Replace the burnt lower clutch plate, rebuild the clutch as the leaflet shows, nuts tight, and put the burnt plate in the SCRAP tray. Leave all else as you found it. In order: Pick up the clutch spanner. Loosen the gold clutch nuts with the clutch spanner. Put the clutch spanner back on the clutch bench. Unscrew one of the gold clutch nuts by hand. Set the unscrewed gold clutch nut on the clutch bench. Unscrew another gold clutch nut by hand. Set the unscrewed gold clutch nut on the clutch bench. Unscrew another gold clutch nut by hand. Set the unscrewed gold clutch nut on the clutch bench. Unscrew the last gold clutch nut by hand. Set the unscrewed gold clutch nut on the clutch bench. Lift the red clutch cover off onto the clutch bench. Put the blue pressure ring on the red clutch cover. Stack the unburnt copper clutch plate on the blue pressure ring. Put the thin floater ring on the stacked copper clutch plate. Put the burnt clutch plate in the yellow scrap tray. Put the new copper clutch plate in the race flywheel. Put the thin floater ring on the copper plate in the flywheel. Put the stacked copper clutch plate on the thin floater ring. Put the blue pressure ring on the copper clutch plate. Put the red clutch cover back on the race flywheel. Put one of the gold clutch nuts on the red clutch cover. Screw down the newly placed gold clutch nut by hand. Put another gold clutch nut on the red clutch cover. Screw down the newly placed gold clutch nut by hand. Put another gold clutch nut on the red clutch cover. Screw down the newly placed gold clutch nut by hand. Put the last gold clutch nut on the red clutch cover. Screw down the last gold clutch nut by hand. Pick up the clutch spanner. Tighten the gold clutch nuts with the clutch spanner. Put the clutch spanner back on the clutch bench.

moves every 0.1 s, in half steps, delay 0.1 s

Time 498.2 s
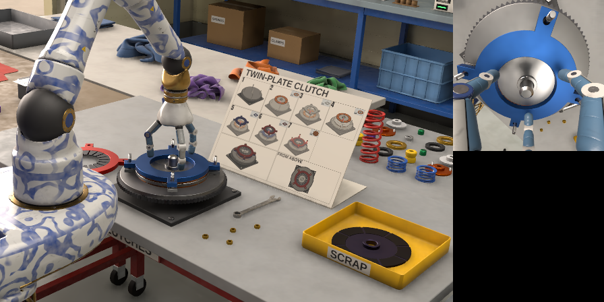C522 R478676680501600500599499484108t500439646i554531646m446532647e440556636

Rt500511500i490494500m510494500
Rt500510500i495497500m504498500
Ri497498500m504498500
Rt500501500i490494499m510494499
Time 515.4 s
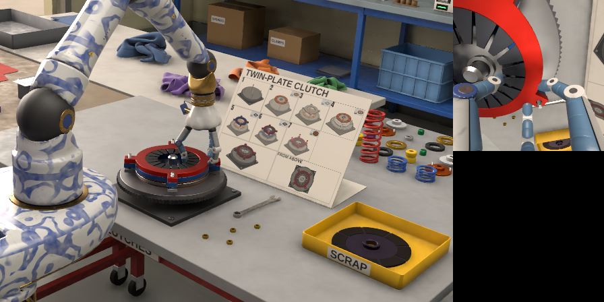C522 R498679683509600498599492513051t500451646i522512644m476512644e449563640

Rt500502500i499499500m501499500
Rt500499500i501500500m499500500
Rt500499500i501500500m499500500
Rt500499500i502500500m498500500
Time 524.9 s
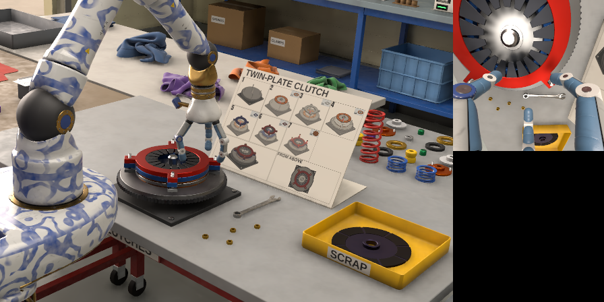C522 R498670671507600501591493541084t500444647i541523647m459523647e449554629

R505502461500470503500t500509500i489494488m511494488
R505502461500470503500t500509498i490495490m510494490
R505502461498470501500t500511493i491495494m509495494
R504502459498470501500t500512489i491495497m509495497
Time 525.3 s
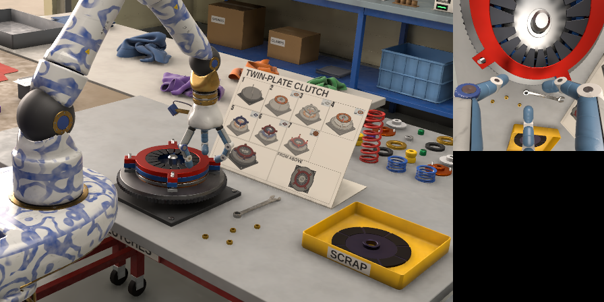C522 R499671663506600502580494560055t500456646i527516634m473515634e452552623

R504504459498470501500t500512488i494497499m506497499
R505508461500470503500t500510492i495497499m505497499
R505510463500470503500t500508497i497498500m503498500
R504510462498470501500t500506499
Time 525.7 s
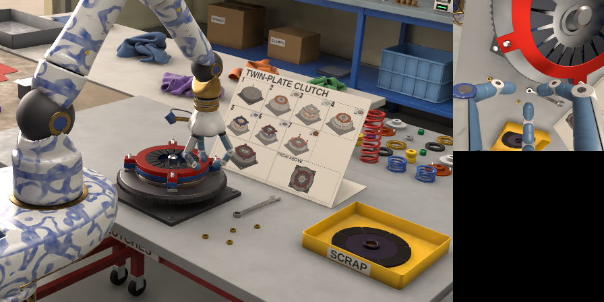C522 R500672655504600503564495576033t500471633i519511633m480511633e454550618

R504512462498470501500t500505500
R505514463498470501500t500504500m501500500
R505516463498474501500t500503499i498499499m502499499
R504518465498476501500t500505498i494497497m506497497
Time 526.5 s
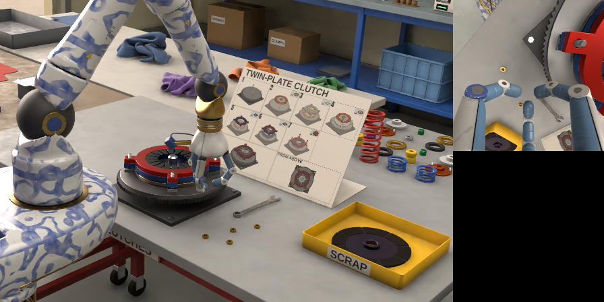C522 R502680639502600502531497595023t500479632i517509632m484509632e461551611

R503526470500478500500
R503526470500478500500
R503526470498478501500
R502526472498478501500
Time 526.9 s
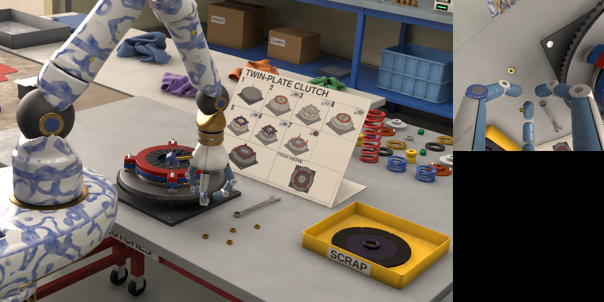C522 R502685633501600502515498599024t500480633i518510632m482510633e466553608

R503526473500480500500
R503522476499482498500
R503520479497484500500
R501518480498486501500
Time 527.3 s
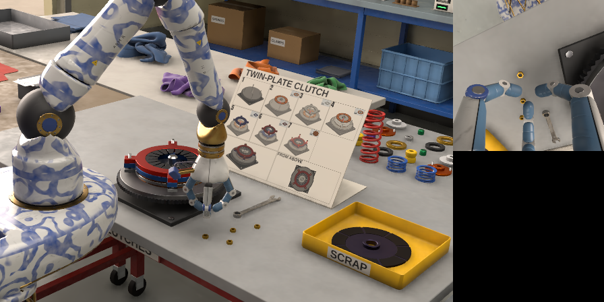C522 R503690628500600501500499600025t500480633i518510632m482510633e470556606

R502516485500488500500
R502512487500490500500
R501508489500492500500
R501506492500494500500
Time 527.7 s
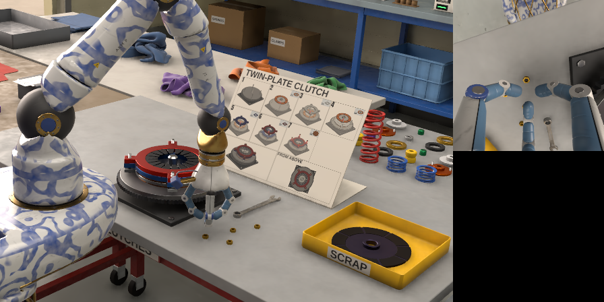C522 R503694625500600500492500600025t500480633i518510632m482510633e473558605

R500504494
R500502497499498498500
hold
R500500500500500500500
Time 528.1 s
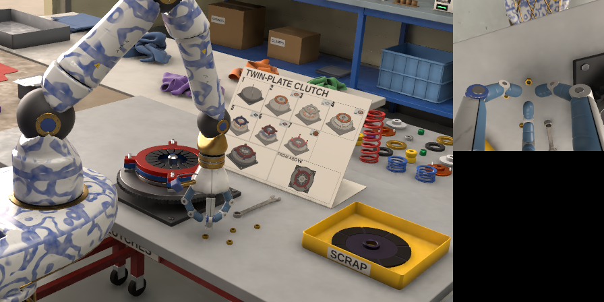C522 R503695623500600500489500599025t500480633i518510632m482510633e474558605

hold
hold
R497516500500510500500
R495532497500518500500
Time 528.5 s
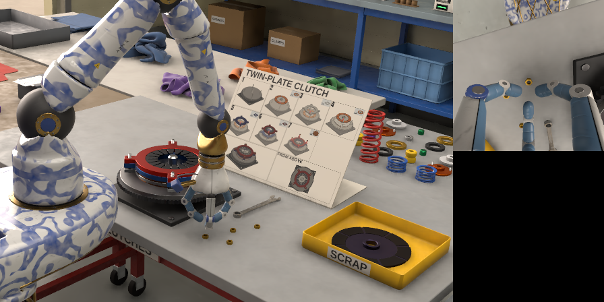C522 R503695623500600500490500600025t500480633i518510632m482510633e474558605

R495540497500516500500
R496536498500510500500
R499528498
R500518500
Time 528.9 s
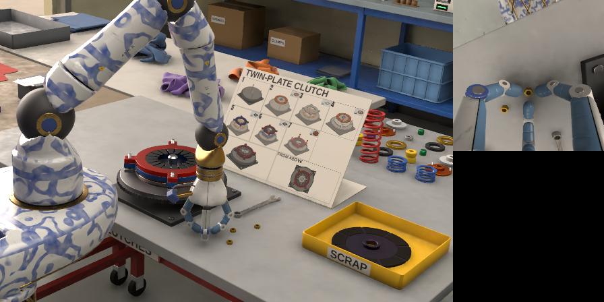C522 R502703623500600500500500600025t500480633i518510632m482510633e478563608

R501508502
hold
R498502501
hold
Rt500503500i498499500m502499500
R500504500t500505500i496498500m504498500
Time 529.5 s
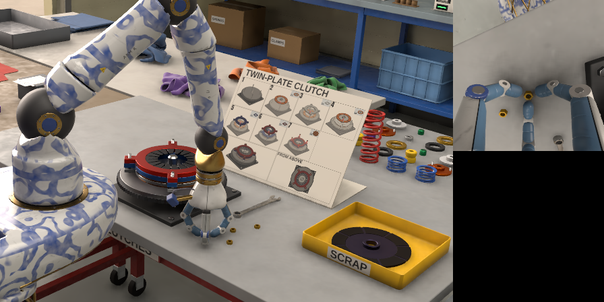C522 R502704623500600500500500600024t500480632i518510632m482510632e479565609

hold
R500504500t500504501i496498501m504498501
R500506500t500503501i496498501m504498501
Rt500503501i496498501
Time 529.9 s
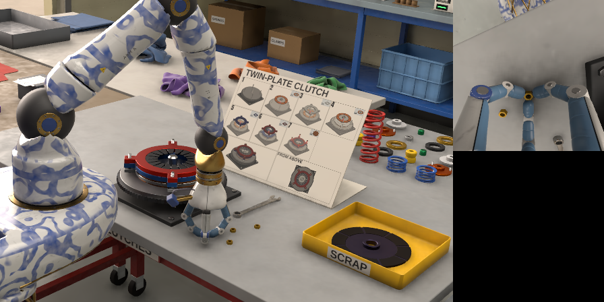C522 R502704623500600500500500600015t500485632i514508632m486508632e480565609

Rt500503501i496498501m504498501
Rt500500499i499499499m501499499
Rt500501498i496498497m504498497
R500506500
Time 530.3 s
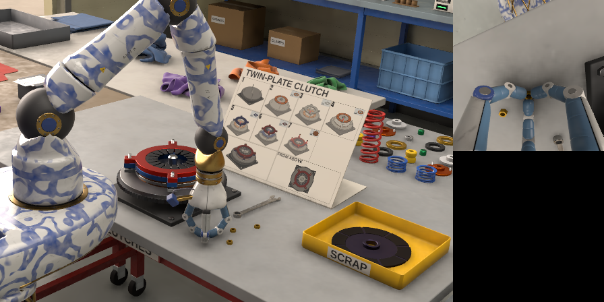C522 R503704623500600500500500600010t500488632i511506632m489506632e480565609

Ri497498498m503499498
Rm503499499
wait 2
R500494500t500503498i495497497m505497497
R499488498t500505498i493496496m507496496
R499482498
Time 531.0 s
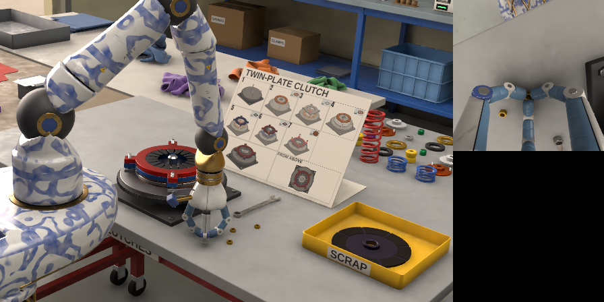C522 R503704623500600500500500600009t500487631i511506631m489506631e479565609

R500480500
R500478500t500505497i493496495m507496495
R500480500
R500486500
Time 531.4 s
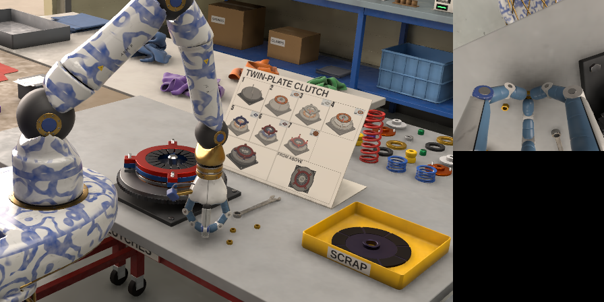C522 R502700623500600500500500600008t500488631i511506631m489506631e477562607

hold
hold
hold
R492488507500486500500
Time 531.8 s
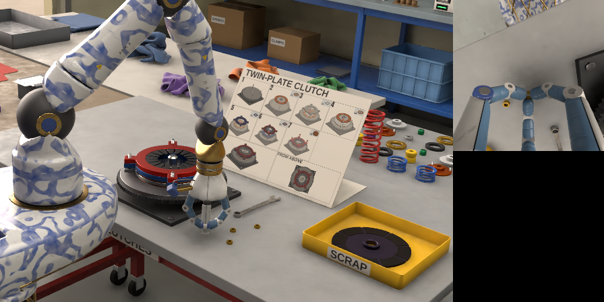C522 R502699623500600500500500600008t500488631i511506631m489506631e476561607

R483472517500470500500
R468452531500450500500
R459438541500434500500
R452428548500422500500
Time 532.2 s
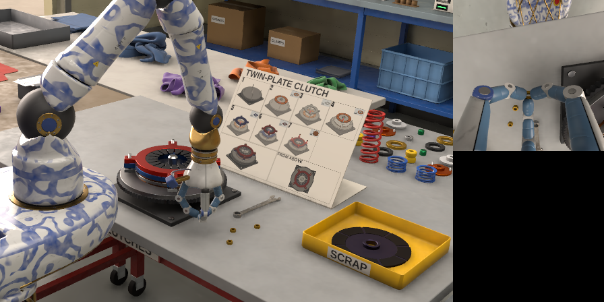C522 R498691628500600500474500596008t500488631i511506631m489506631e472556606

R450424552500418500500
R445432556500412500500
R442444559500408503500
R439460561500402503500
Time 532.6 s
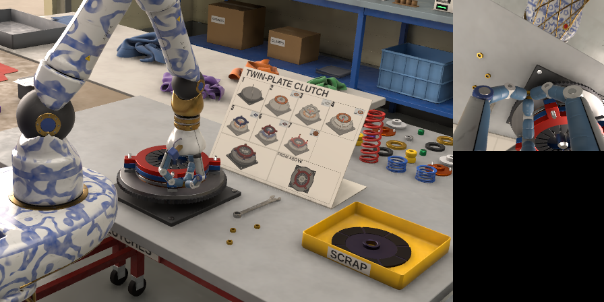C522 R487676639501600500423501564008t500488631i511506631m489506631e459547602

R441474560500396503500
R439486561501394502500
R439494564501394502500
R438496565501394502500
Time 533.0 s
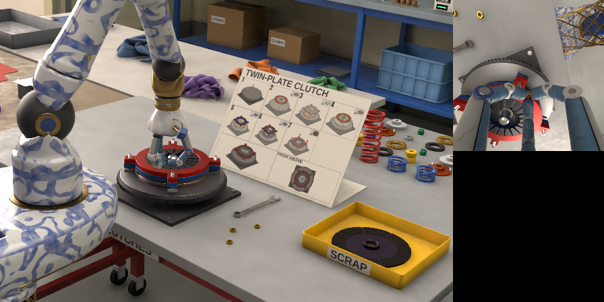C522 R474671652501600500400501493008t500488631i511506631m489506631e456546603

R436498564500394503500
R436498564500394503500
R436498564501396502500
R441498560501404502500
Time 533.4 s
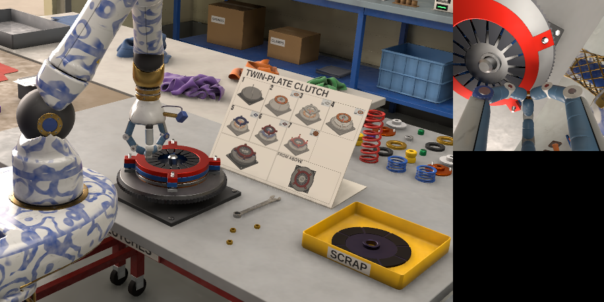C522 R461671666500600499434500425008t500488631i511506631m489506631e460550609

R447498552501414502500
R462500539503434503500
R474500525501458502500
R486500512501480502500
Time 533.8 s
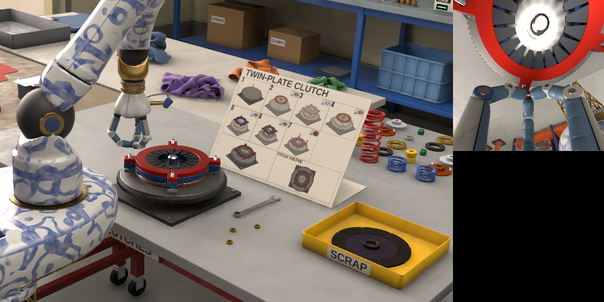C522 R451671676500600499484499401008t500488631i511506631m489506631e464555615

hold
hold
hold
hold
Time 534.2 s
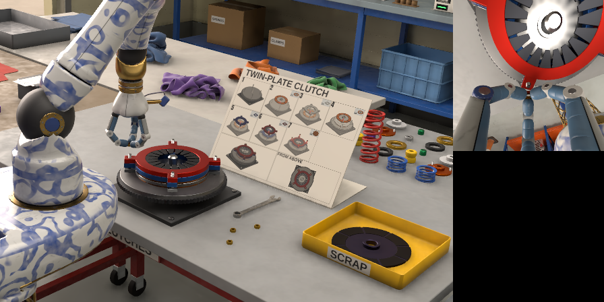C522 R450671677500600500490500401008t500488631i511506631m489506631e465556617

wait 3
R500506500
R500510500
R500510500
R500508500
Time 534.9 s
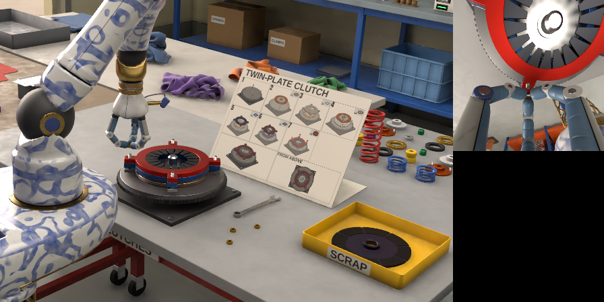C522 R450672677500600500489500401008t500488631i511506631m489506631e465556617

R500510500
R500510500
R500510500
R500510500
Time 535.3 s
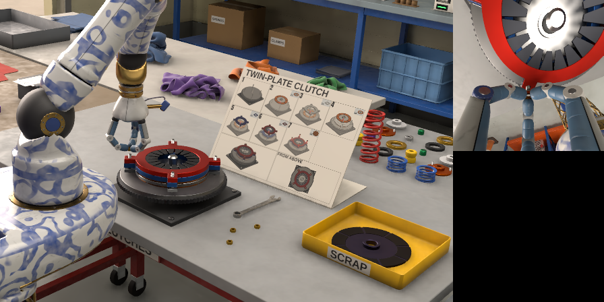C522 R450674677500600500489500401008t500488631i511506631m489506631e466557618

R500510500
R500508500
R502508499
R502506499
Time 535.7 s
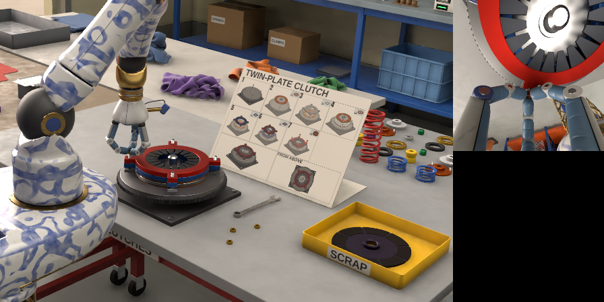C522 R450676677500600500489500401008t500488631i511506631m489506631e466558620

R500504500
hold
hold
hold
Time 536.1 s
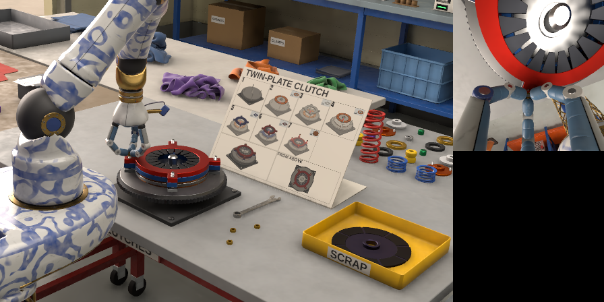C522 R450677677500600500489500401008t500488632i510506631m489506632e466559620

hold
hold
R503500500
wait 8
R501500502500546497500i495497497
R501500502500594497500
R500500500502614499500
R500500500500616500500t500504498m506495496
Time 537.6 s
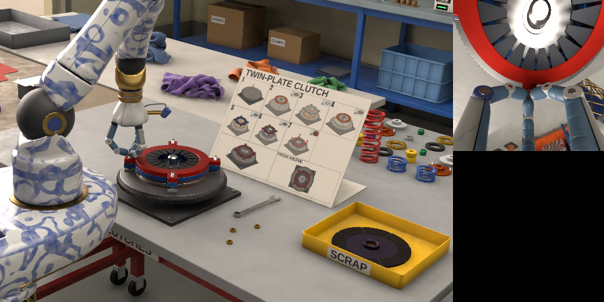C522 R450677677501600500459500409008t500488631i510506631m489506632e463557621

R501500502500616500500
R501500502500616500500
R501500502500616500500
R501502502500616500500
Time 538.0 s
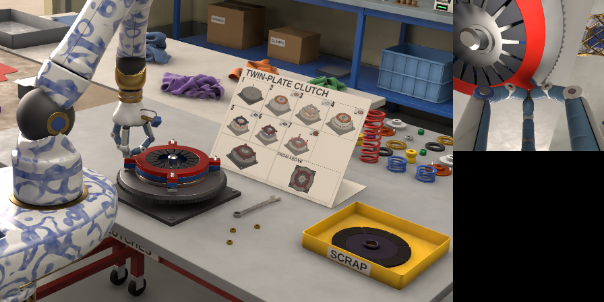C522 R450677677500600500404501471008t500489632i510506632m489506632e455553623

R501502502499616498500
R500502500499616498500
R501502502500616500500
R501502502500614500500
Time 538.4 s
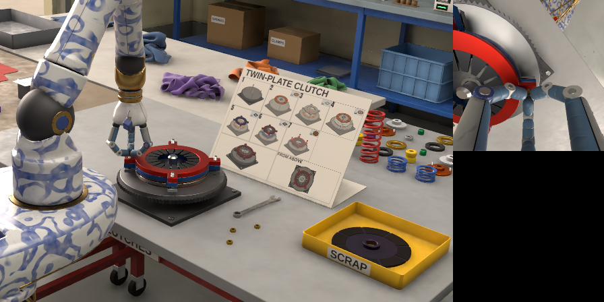C522 R450677677501600500415501552008t500488632i511506632m489506632e447551626

R501502502500614500500
R501502502500616500500
R501502502500616500500
R501502502500616500500
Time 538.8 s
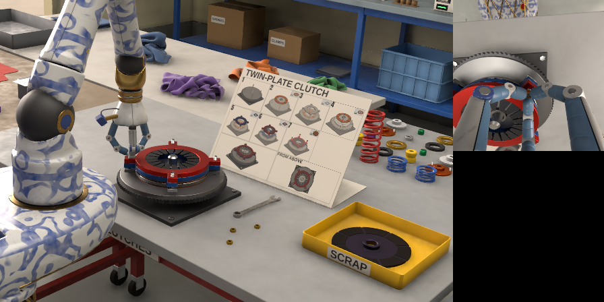C522 R450677677500600500482500598008t500488632i511506632m489505632e441550628

R501502502499616498500
R500502500499616498500
R500502500500616500500
R500502500502614499500
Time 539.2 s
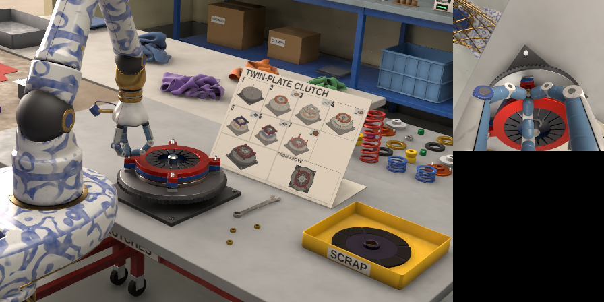C522 R450677677501600500562500579008t500488632i511505632m489505632e435550630

R501502502502616499500
R501502502500616500500
R501502502500614500500
R500502500499614498500
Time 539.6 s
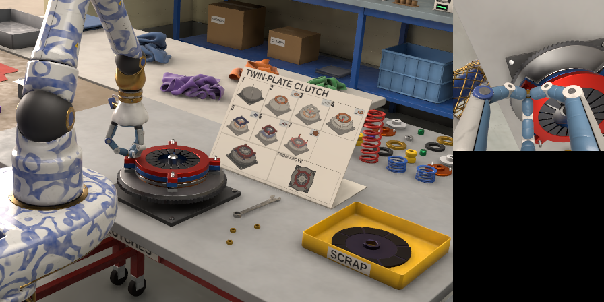C522 R450677677500600501600500506008t500488632i510505632m489505632e429550631

R500502500499616498500
R500502500500616500500
R501502502500616500500
R501502502499614498500t500503498i497498498m505498497
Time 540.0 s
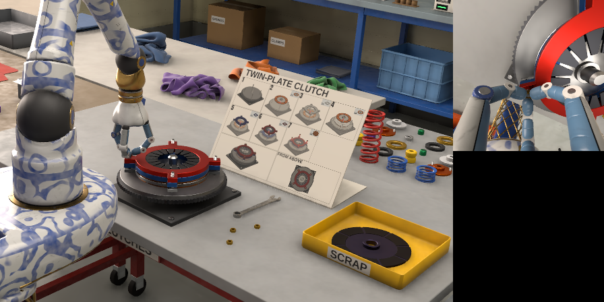C522 R450677677500600500571500430008t500488632i510505632m489505632e422551634

R501502502499614498500t500501499i499499499m502499499
R501502502499608498500t500499500i501500500m499500500
R500502500500570500500t500498500m499500500
Rt500497501i502501500m498500500
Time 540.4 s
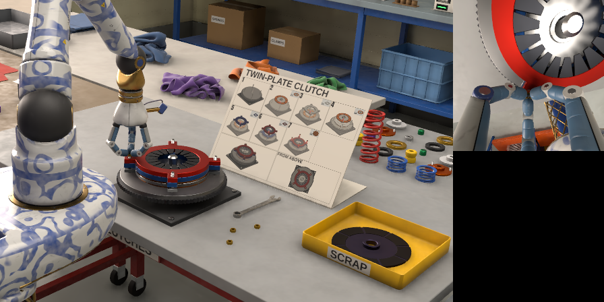C522 R450677677500600500497500400008t500488631i510506632m489506632e415553636

Rt500497500i503502500m498501500
Rt500494500i506504500m494503500
Rm494504500
R500500500t500496501i504503501m496503501
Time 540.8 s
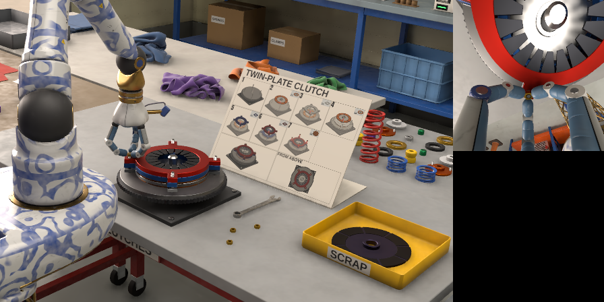C522 R450677677500600500485500401016t500484632i514507631m486507632e414554637

hold
hold
R500500500500450500500
R502500499500402500500
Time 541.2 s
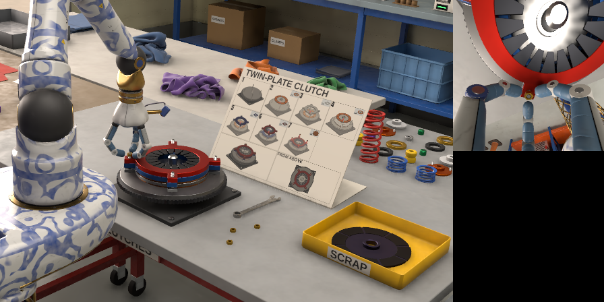C522 R450677678500600500486500401025t500480633i517510632m482510633e414554637

R502500499500380500500
R502500499500376500500
R500500500500376500500
R500500500501378502500
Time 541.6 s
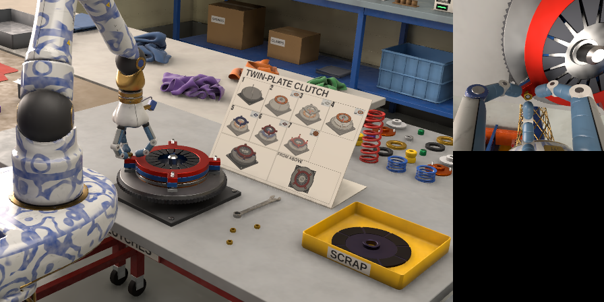C522 R450677677501600500561499420025t500480633i517510632m482510633e421552634

R500500500500378503500
R500498500498378501500
R500500500500378500500
R500500500501378502500
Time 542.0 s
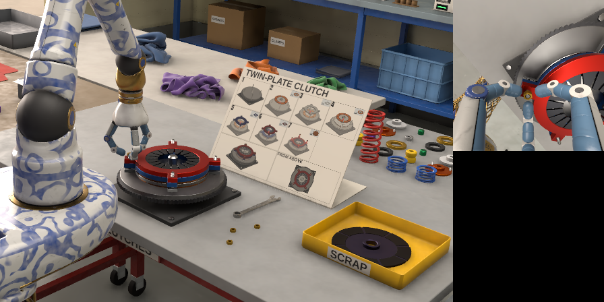C522 R450677677501600500600499498025t500480633i517510632m482510633e428551632

R500500500500378503500
R500500500498378501500
R500500500500378500500
R500500500500378500500
